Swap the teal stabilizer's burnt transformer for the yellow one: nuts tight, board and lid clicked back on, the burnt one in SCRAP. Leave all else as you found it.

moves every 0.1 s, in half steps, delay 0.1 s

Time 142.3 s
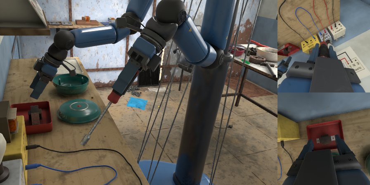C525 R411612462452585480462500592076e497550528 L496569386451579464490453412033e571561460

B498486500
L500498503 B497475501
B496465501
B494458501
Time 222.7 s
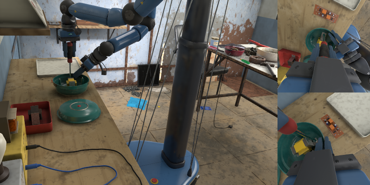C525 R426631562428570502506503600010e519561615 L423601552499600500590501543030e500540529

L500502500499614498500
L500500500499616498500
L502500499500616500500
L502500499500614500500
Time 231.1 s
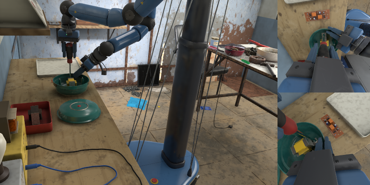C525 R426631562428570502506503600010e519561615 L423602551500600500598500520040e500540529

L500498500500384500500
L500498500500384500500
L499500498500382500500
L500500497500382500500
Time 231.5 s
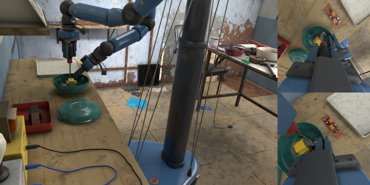C525 R426631562428570502506503600010e519561615 L423601552500600500546500589040e500540529

L502500499500384500500
L500500500500384500500
L500500500500384500500
L500498500500382500500
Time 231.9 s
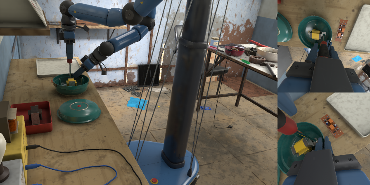C525 R426631562428570502506503600010e519561615 L423602551500600500459500591040e500540529

L500500500500382500500
L500500500500384500500
L500500500500384500500
L500498500501382502500
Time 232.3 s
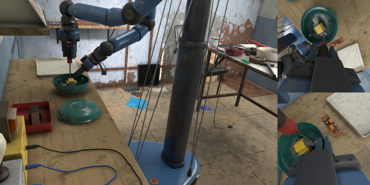C525 R426631562428570502506503600010e519561615 L423602552501600500403501525040e499539529

L500498500501382502500
L502500499500384500500
L502500499500384500500
L500500500500392500460
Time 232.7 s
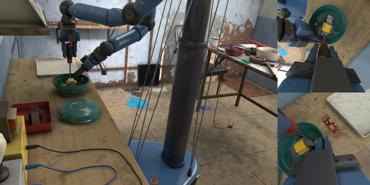C525 R426631562428570502506503600010e519561615 L423601551500600500420500440040e500540528

L500500500500432500500
L500500500500476500500
hold
hold
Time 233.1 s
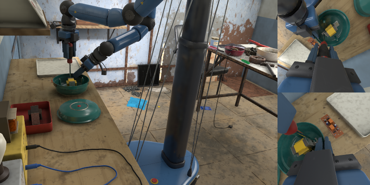C525 R426631562428570502506503600010e519561615 L423602552500600500452500412034e500540528

hold
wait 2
L499500498500550500500
L499500498500600500500
L500500500500614500500
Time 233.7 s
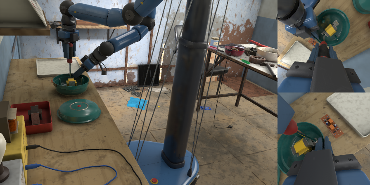C525 R426631562428570502506503600010e519561615 L423602552500600501438500421033e500540528

L500500500500616500500
L500500500500618500500
L500500500500618500500
L500500500501616502500
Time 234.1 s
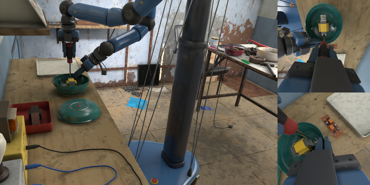C525 R427631562428570502506503600010e519561615 L423602551501600500400501498033e499539529

L499500498501616502500
L499500498500618500500
L500500500500616500500
L500500500500616500500
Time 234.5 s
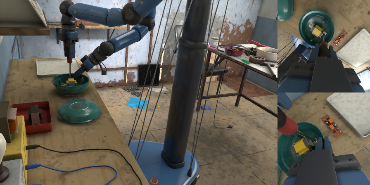C525 R426631562428570502506503600010e519561615 L423602551500600500437501577033e499540529

L500500500502618499500
L500500500502618499500
L500500500502616499500
L500500500502616499500
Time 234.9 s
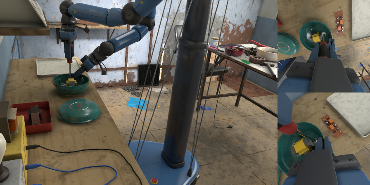C525 R427631562428570502506503600010e519561615 L423602551500600499521501598033e500540529

L501500502502618499500
L501500502502618499500
L501500502502616499500
L502500499502616499500
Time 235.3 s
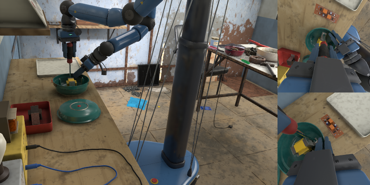C525 R427631562428570502506503600010e519561615 L423602551500600499589501545033e500540529

L502500499502618499500
L500500500502618499500
L500500500499616498500
L501500502499616498500
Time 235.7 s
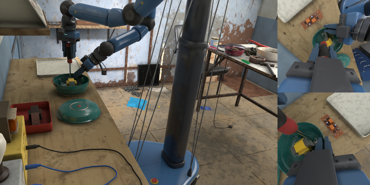C525 R427631562428570502506503600010e519561615 L423602551499600500591501458033e500540528

L502500499500616500500
L502500499502618499500
L502500499499608498510
L500500500499566498507
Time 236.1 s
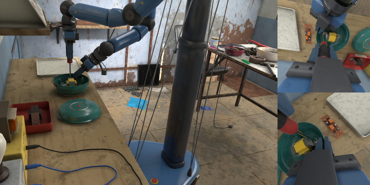C525 R427631562428570502506503600010e519561615 L423602551499600501524501403033e500540528

L500500497500524500500
hold
hold
hold
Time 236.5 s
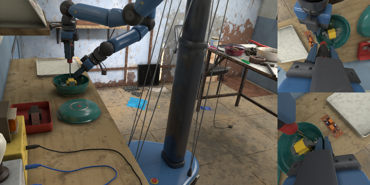C525 R426631562428570502506503600010e519561615 L423602551499600500494500400040e500540528

hold
hold
L500500500500450500500
L500500500500400500500
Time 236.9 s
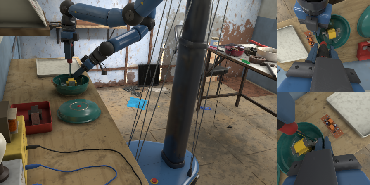C525 R426631562428570502506503600010e519561615 L423602551500600500494500400040e500540528

L500498500500384500500
L500498500500384500500
L500500500500384500500
L500500500500382500500
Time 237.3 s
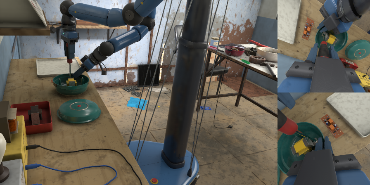C525 R426631562428570502506503600010e519561615 L423601551499600500569500428040e500540529

L500500500500382500500
L500500500500384500500
L502500499500384500500
L502500499500384500500
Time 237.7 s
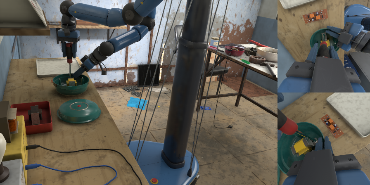C525 R426631562428570502506503600010e519561615 L423602551500600500600500509040e500540529

L500500500500382500500
L500498500500382500500
L500498500500384500500
L500500500500384500500
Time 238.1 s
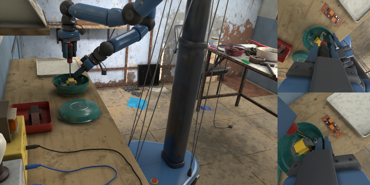C525 R426631562428570502506503600010e519561615 L423602551500600500555500584040e500540529

L499500498500382500500
L499500498500382500500
L500500500500384500500
L502500499500384500500
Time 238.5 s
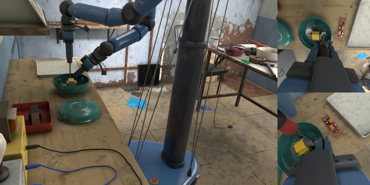C525 R426631562428570502506503600010e519561615 L423602551500600500469501595040e499539529

L502498499500382500500
L500500500500382500500
L500500500500384500500
L500500500500384500500
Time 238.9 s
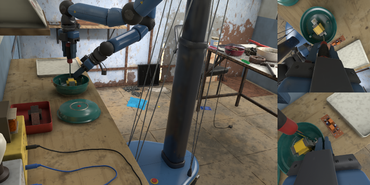C525 R426631562428570502506503600010e519561615 L423602551501600500406501535040e499539529

L500500500498384501500
L500500500498382501500
L500498500500382500500
L500498500500392500460
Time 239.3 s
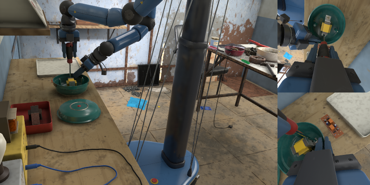C525 R426631562428570502506503600010e519561615 L423602552500600500414500449040e500540529

L500500500500434500500
L500500500500478500500
hold
hold
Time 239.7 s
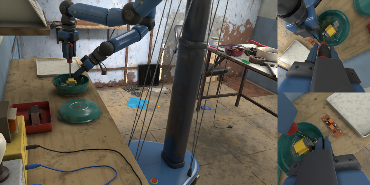C525 R426631562428570502506503600010e519561615 L423602552500600500451500413038e499540529

hold
hold
hold
L502500499501548502500
L502500499501598502500
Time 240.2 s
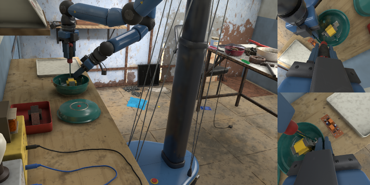C525 R426631562428570502506503600010e519561615 L423602552500600500446500416033e499540529

L500500500500616500500
L500500500500616500500
L500500500500616500500
L500500500500618500500
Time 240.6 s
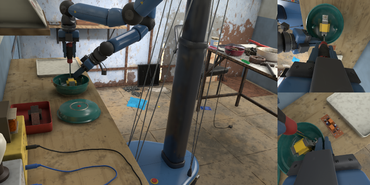C525 R426631562428570502506503600010e519561615 L423602551500600500401500487033e500540529

L499500498502618499500
L499500498502616499500
L500500500503616500500
L501500502501618502500
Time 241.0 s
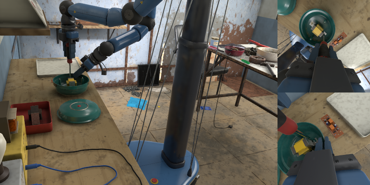C525 R427631562428570502506503600010e519561615 L423602551501600500428501569033e499539529

L501500502500616500500
L498500501502616499500
L500500500502616499500
L500500500502618499500
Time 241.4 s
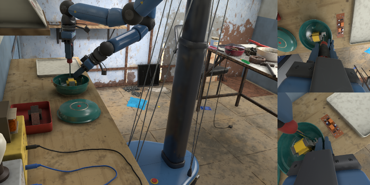C525 R427631562428570502506503600010e519561615 L423602551500600499509501600033e500540529

L500500500502618499500
L500500500502616499500
L501500502502616499500
L503500500502618499500
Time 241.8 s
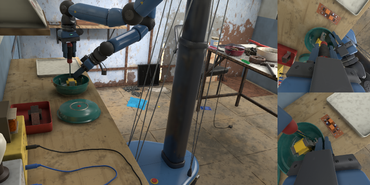C525 R427631562428570502506503600010e519561615 L423602551500600499584501555033e500540529

L503500500500618500500
L502500499500616497500
L500500500500616497500
L502500499499616498500
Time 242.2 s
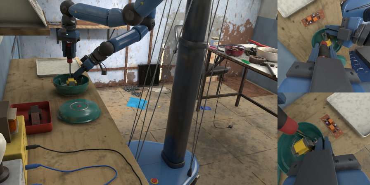C525 R427631562428570502506503600010e519561615 L423602551499600500595501469033e500540529

L502500499500616500500
L502500499500618500500
L500500500499618498500
L500500500499608498510
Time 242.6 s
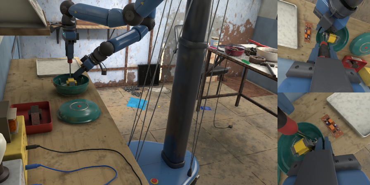C525 R427631562428570502506503600010e519561615 L423602552499600500535501406033e500540528

L500500500500566500507
L502500499500524500500
hold
hold
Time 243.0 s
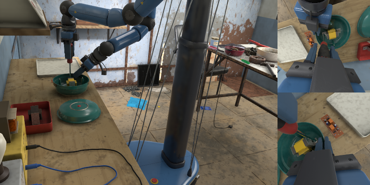C525 R426631562428570502506503600010e519561615 L423602551500600500494500400043e500540528

hold
hold
hold
L499500498500450500500
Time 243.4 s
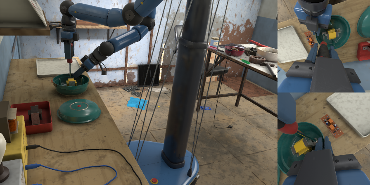C525 R426631562428570502506503600010e519561615 L423602551500600500494500400040e500540528

L499500498500400500500
L500498500500384500500
L500498500500384500500
L500500500500384500500
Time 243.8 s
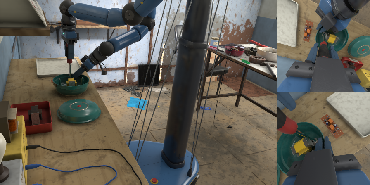C525 R426631562428570502506503600010e519561615 L423601551500600500561500421040e500540528

L500500500500384500500
L500500500500382500500
L502500499500382500500
L502500499500384500500
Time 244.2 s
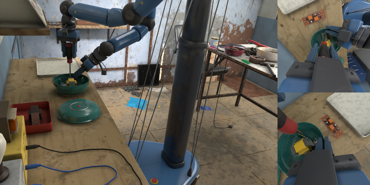C525 R426631562428570502506503600010e519561615 L423602551500600500600500498040e500540529

L500500500500384500500
L500500500500382500500
L500500500500382500500
L500500500500384500500
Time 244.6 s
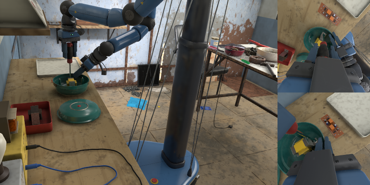C525 R426631562428570502506503600010e519561615 L423602551500600500564500577040e500540529

L499498498500384500500
L499498498500382500500
L502500499500382500500
L502500499500384500500
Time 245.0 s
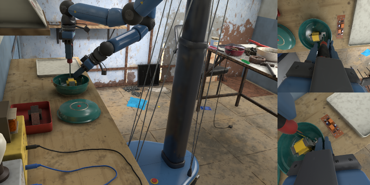C525 R426631562428570502506503600010e519561615 L423602551500600499480501598040e500540529

L500500500500384500500
L500500500500384500500
L500498500500384500500
L500498500501382502500
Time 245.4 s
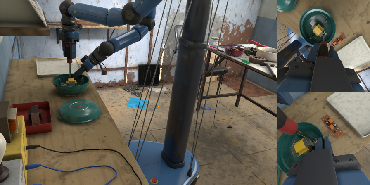C525 R426631562428570502506503600010e519561615 L423602551501600500411501546040e499540529

L500500500501382502500
L500500500500384500500
L500500500500384500500
L500500500500382500500
